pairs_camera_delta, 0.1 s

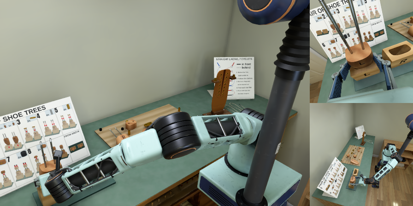R -378 270 932, -45 16 88, 86 -21 47, 79. Base. Camera 811, 3 -88 -47

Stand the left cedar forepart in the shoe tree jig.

position x=-1 y=+3 z=+4 rotation rx=+0.2 ry=-0.1 rz=+0.1 grip=-9 | base forward=+0 left=+0 turn_left=+0.0
